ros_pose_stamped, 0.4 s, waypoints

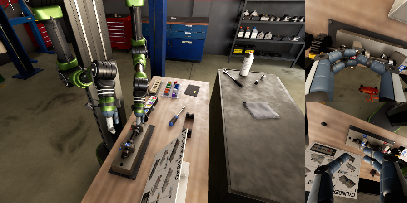R 448 -221 1110, 0 0 -100, -82 57 0, 35, tips 0 -27 146, 12 25 147, -12 25 147. L 374 -30 928, 1 -3 -100, 65 -76 3, 0, tips 0 9 129, 12 -9 131, -12 -2 129. Base. Camera 907 -402 1599, -59 52 -62, 68 73 -2
right_pose: {position: {x: 0.4476, y: -0.2209, z: 1.1095}, orientation: {x: -0.462, y: 0.887, z: 0.001, w: 0.000}}
right_gripper: {position: 0.0345}
right_thumb: {thumb_x: 0.0000, thumb_y: -0.0266, thumb_z: 0.1456}
right_index: {index_x: 0.0115, index_y: 0.0251, index_z: 0.1467}
right_middle: {middle_x: -0.0115, middle_y: 0.0250, middle_z: 0.1467}
left_pose: {position: {x: 0.3744, y: -0.0302, z: 0.9284}, orientation: {x: 0.937, y: 0.349, z: -0.001, w: 0.017}}
left_gripper: {position: 0.0000}
left_thumb: {thumb_x: 0.0000, thumb_y: 0.0091, thumb_z: 0.1285}
left_index: {index_x: 0.0115, index_y: -0.0087, index_z: 0.1312}
left_middle: {middle_x: -0.0115, middle_y: -0.0021, middle_z: 0.1285}
base: {forward: 0.0000, left: 0.0000, turn_left: 0.000}

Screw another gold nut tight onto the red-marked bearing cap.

right_pose: {position: {x: 0.4476, y: -0.2210, z: 1.1094}, orientation: {x: -0.462, y: 0.887, z: 0.001, w: 0.001}}
right_gripper: {position: 0.0348}
right_thumb: {thumb_x: 0.0000, thumb_y: -0.0271, thumb_z: 0.1458}
right_index: {index_x: 0.0115, index_y: 0.0252, index_z: 0.1466}
right_middle: {middle_x: -0.0115, middle_y: 0.0251, middle_z: 0.1466}
left_pose: {position: {x: 0.3743, y: -0.0302, z: 0.9208}, orientation: {x: 0.937, y: 0.349, z: -0.001, w: 0.025}}
left_thumb: {thumb_x: 0.0000, thumb_y: 0.0043, thumb_z: 0.1256}
left_index: {index_x: 0.0115, index_y: -0.0009, index_z: 0.1265}
left_middle: {middle_x: -0.0115, middle_y: -0.0015, middle_z: 0.1281}
base: {forward: 0.0000, left: -0.0001, turn_left: 0.000}
